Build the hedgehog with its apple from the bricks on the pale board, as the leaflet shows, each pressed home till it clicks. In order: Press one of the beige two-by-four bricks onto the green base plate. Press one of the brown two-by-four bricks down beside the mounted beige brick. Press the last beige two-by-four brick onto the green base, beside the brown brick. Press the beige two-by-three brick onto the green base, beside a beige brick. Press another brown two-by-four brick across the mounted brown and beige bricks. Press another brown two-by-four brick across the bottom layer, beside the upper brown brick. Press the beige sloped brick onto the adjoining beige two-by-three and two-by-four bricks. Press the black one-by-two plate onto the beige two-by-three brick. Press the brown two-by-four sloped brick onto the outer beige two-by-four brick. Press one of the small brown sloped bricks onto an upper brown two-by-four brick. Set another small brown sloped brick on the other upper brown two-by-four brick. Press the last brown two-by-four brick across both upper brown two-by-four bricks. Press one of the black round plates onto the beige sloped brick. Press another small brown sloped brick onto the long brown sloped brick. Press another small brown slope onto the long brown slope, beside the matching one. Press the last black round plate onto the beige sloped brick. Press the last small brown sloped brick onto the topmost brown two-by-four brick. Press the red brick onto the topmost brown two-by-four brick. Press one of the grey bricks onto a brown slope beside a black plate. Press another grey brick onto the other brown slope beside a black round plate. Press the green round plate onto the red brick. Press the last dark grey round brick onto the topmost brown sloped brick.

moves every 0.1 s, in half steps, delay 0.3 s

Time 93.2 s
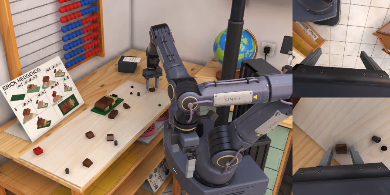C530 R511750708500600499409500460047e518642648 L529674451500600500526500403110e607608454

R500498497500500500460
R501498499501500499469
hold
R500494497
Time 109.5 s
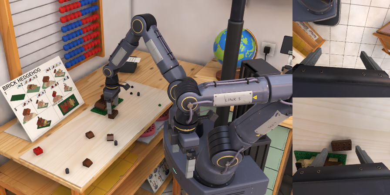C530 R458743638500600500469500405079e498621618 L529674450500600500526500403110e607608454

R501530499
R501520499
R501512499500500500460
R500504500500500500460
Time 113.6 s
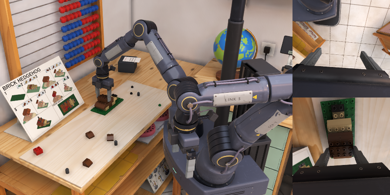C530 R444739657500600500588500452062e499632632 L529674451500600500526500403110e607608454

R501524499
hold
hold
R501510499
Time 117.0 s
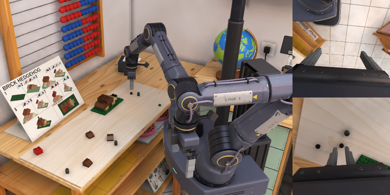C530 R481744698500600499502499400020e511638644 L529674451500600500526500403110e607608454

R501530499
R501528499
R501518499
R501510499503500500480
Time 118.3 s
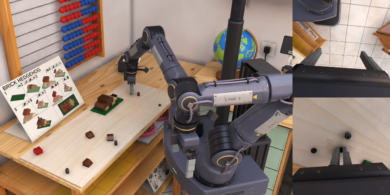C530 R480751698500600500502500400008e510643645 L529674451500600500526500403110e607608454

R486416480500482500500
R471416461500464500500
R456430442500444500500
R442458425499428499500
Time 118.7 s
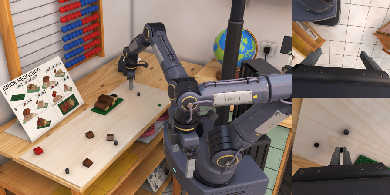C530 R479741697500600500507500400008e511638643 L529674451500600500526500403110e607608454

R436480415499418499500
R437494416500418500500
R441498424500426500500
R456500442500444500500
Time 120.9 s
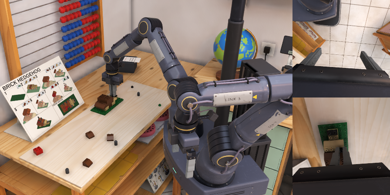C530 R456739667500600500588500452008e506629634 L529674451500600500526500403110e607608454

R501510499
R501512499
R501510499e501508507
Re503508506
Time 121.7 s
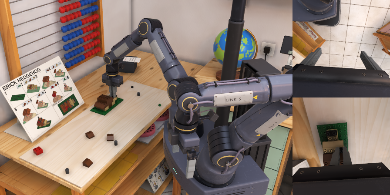C530 R456740667500600500588500452008e506631635 L529674450500600500526500403110e607608454

R501498499
hold
hold
hold
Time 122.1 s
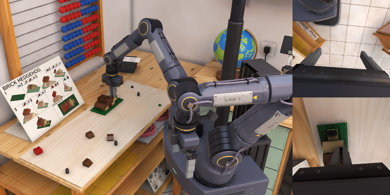C530 R456740667500600500588500452008e506631635 L529674451500600500526500403110e607608454

hold
R500496500
R500482500
R500468497500498500500
R499464487500494500500
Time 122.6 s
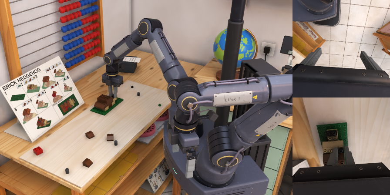C530 R456740667500600500588500452018e506630635 L529674451500600500526500403110e607608454

R496468476500490500529
R488480453500478500500
R481494430500466500500
R471498406500456500500
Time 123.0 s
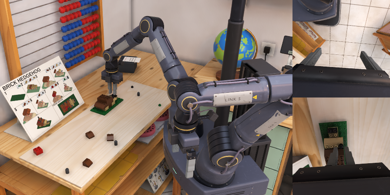C530 R455734665500600500589500454018e507628633 L529674451500600500526500403110e607608454

R469498392500450500500
R468498382500446500500
R468500385500448500500
R468500382500446500500
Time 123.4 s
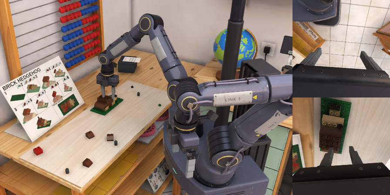C530 R450733649500600500598500481047e506624629 L529674451500600500526500403110e607608454

R466498383500446500500
R466498386500448500500
R468500385500448500500
R472504392500450500500
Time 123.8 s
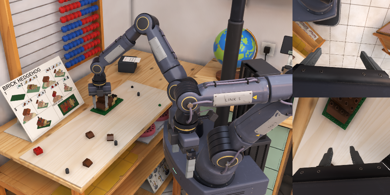C530 R443733623500600500598500521047e502622623 L529674450500600500526500403110e607608454

R475510407500456500500
R479528429499466501500
R488544456499480501500
R495544477500490500500
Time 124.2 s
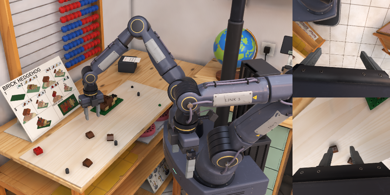C530 R436734599500600501583499556047e494624617 L529674450500600500526500403110e607608454

R500532492500496500500
R501514499
hold
R501498501
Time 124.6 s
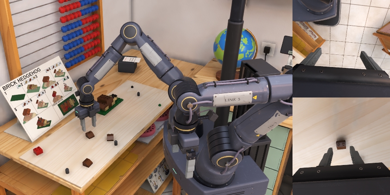C530 R433742591500600501574499567047e485630614 L529674450500600500526500403110e607608454

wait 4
R504498502
hold
hold
hold
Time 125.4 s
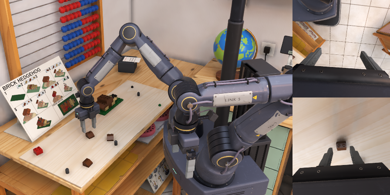C530 R433744591500600500574500567047e484631614 L529674450500600500526500403110e607608454

R500512500
R500528500e487522510
R501532501500498500500e486524508
R501528501
R503520500
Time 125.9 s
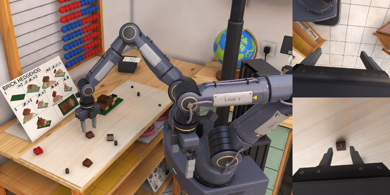C530 R433745591500600500574500567047e484631615 L529674450500600500526500403110e607608454

R501512499499500501460
R501504499499500501460
R503500500500500500460
R503498500
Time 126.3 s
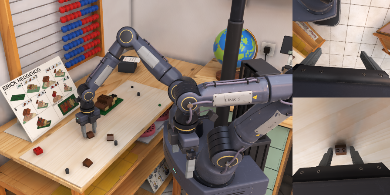C530 R433751591500600501573499568047e481636616 L529674450500600500526500403110e607608454

R503498500500500500460
R501498499500500500469
R500496500
R501480501
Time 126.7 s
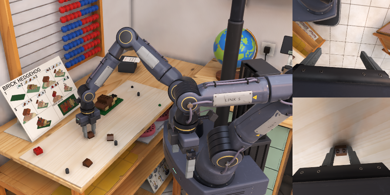C530 R433752591500600500573500568031e481636616 L529674450500600500526500403110e607608454

R503460503500502500500
R502432514500508500500
R503412533500518500500
R506414561500536500500
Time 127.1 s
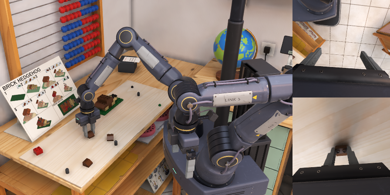C530 R433750591500600500573500568030e481635616 L529674450500600500526500403110e607608454

R506434588500552500500
R507464612500566500500
R508486625500574500500
R510498629500574500500
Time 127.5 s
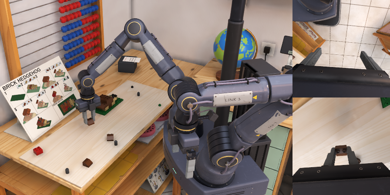C530 R433734598500600500583500556030e491626617 L529674450500600500526500403110e607608454

R509498629500574500500
R508498622500570500500
R507498612503566500500
R506500585503552500500
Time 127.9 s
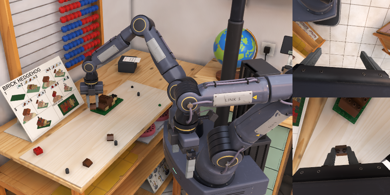C530 R435729625500600500600500506030e498624622 L529674450500600500526500403110e607608454

R506502558500536500500
R503512530500518500500
R501518510
R501512501
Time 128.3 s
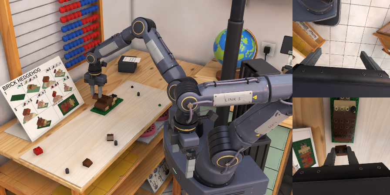C530 R436729648500600500591500459030e498628627 L529674451500600500526500403110e607608454

R501502499
hold
hold
hold
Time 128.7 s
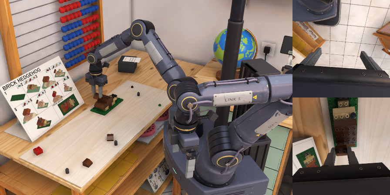C530 R436732652500600500588500452030e497630628 L529674451500600500526500403110e607608454

hold
R500498497
hold
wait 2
R504514499
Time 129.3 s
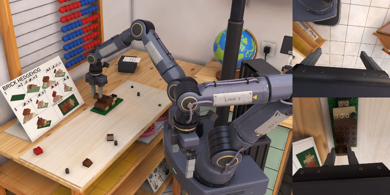C530 R436732652500600500588500452030e497630628 L529674451500600500526500403110e607608454

R504528499
R503528500
R503520500
R504512502
R506506506
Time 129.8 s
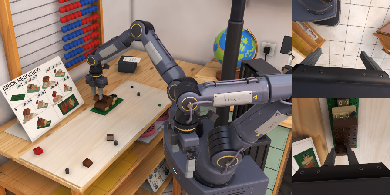C530 R436735652500600500588500452030e496632629 L529674451500600500526500403110e607608454

R504504504
R503504500
R503506500
R501506499
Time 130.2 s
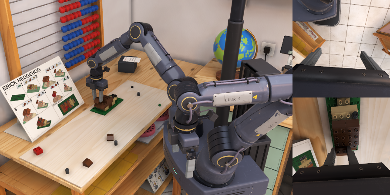C530 R437739653500600500588500452030e495634630 L529674451500600500526500403110e607608454

R503510500
R503514500
hold
R503510500
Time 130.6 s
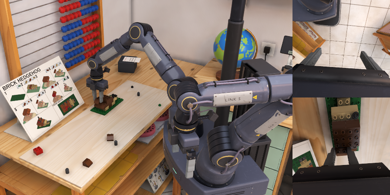C530 R437740653500600500588500452030e495634630 L529674450500600500526500403110e607608454

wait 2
R501504499
R501500499500500500510
R501498499
hold
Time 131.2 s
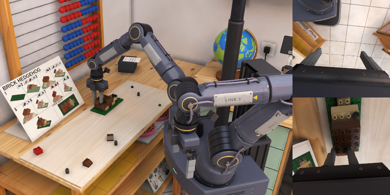C530 R437741653500600500588500452030e494635630 L529674450500600500526500403110e607608454

hold
hold
hold
R501496499
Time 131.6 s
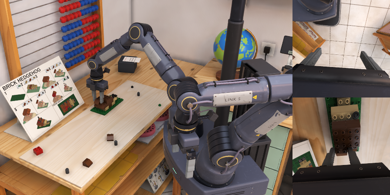C530 R437741653500600500588500452040e495634630 L529674451500600500526500403110e607608454

R501482499
R503466497500502500500
R506458489500506500500
R511460473500510500480
R518476450500520500500
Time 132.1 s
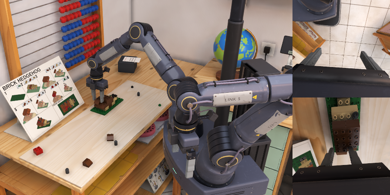C530 R437738653500600500588500452040e495634630 L529674451500600500526500403110e607608454

R527490424500532500500
R535496400500542500500
R538498389500548500500
R541498381500550500500e514460456
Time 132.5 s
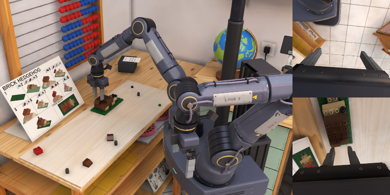C530 R440732645500600500581500442028e498627626 L529674451500600500526500403110e607608454

R541498381500550500500
R543498382500550500500
R541500386497550500500
R538502389497548500500
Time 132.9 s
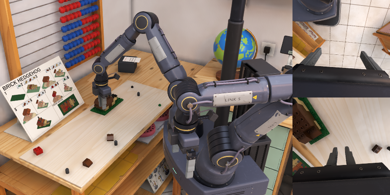C530 R448732621500600501556501417020e501617616 L529674450500600500526500403110e607608454

R534510402500544500500
R526528426500532500500
R520546448499522499500
R511546473499512499500
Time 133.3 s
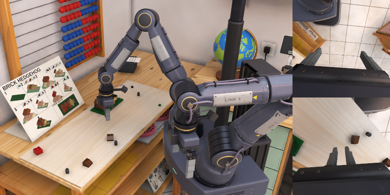C530 R456732596500600500523500403020e502611606 L529674450500600500526500403110e607608454

R503532492
R500516500
R501504501
hold
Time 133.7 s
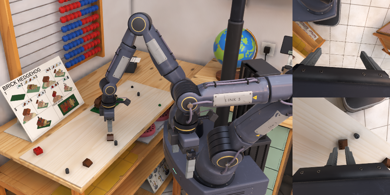C530 R459741587500600500509500400020e495613600 L529674450500600500526500403110e607608454

hold
hold
hold
R501500501
R503500503
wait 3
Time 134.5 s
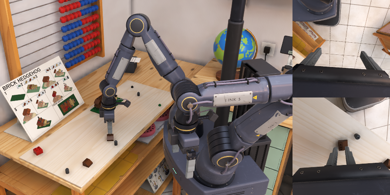C530 R459743587500600500509500400020e493615599 L529674450500600500526500403110e607608454

R500508500
R499518501
R500520503
R501516501
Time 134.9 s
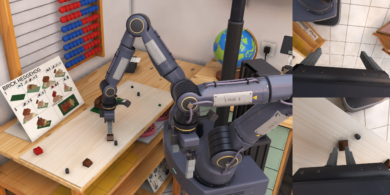C530 R459743587500600500509500400020e493615600 L529674450500600500526500403110e607608454

R501512499
R503510500500500500480
hold
hold
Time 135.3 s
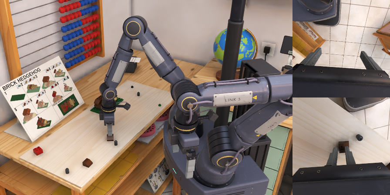C530 R459747588500600500509500400020e490617599 L529674450500600500526500403110e607608454

R501498499
hold
hold
hold
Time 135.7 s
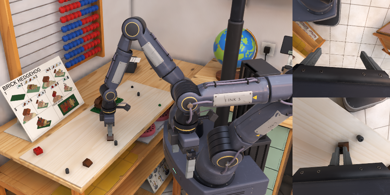C530 R459748588500600500509500400009e488618599 L529674450500600500526500403110e607608454

R501484501
R501466501
R500442508500502500500
R495422521500506500500
R492420544500512500500
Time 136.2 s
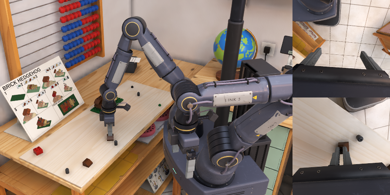C530 R459747588500600500509500400008e489617599 L529674450500600500526500403110e607608454

R487430568500518500500
R481454590500526500500
R478476607500530500500
R476492614500532500500
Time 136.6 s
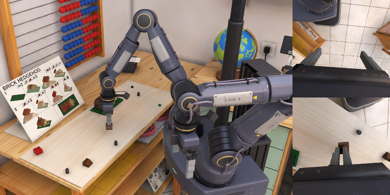C530 R457732593500600500504500400008e502610603 L529674450500600500526500403110e607608454

R476498614500532500500
R476500614501532501500
R475500613501530501500
R478500604503528500500
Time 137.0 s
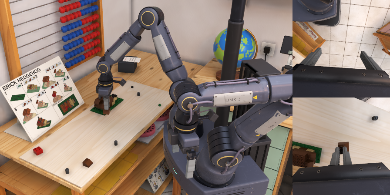C530 R453725614500600499483499401008e506610608 L529674450500600500526500403110e607608454

R481500590503524500500
R486500566501518501500
R492502544500512500500
R498510521500508500500
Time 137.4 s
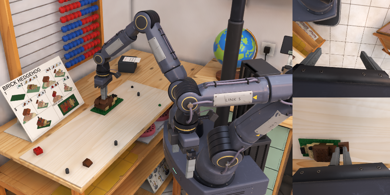C530 R447726639500600500461500408008e501616614 L529674451500600500526500403110e607608454

R500516506
R501512499501500501500
hold
hold
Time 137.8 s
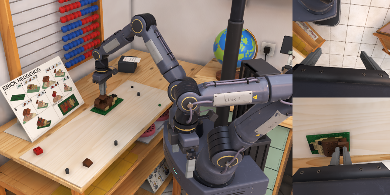C530 R445727649500600500452500412008e498620617 L529674451500600500526500403110e607608454

hold
hold
hold
R501514499
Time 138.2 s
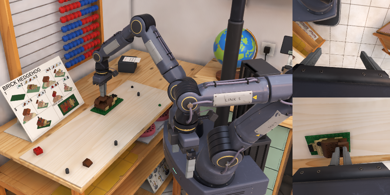C530 R445729649500600500452500412008e497621617 L529674451500600500526500403110e607608454

R501528499
R501530499
R500520500e495512513
R501512504e498510513
R501506510
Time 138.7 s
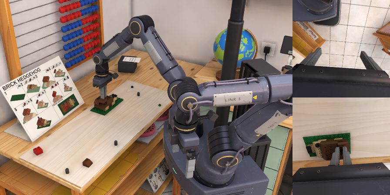C530 R445733649500600500452500412008e496622618 L529674451500600500526500403110e607608454

R500504506
R501504501
R500504500500500500500
R501504499
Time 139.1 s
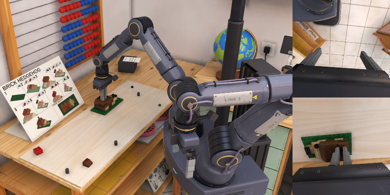C530 R444735650500600500452500412008e495624620 L529674451500600500526500403110e607608454

hold
hold
R503500500
R503498500500500500510
R503498500500500500509
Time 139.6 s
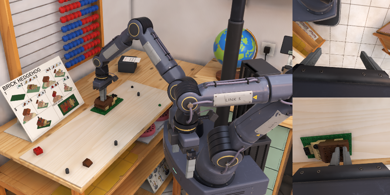C530 R444736650500600500452500412008e494625620 L529674450500600500526500403110e607608454

hold
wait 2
R501490499
R501482499500500500482
R499486499
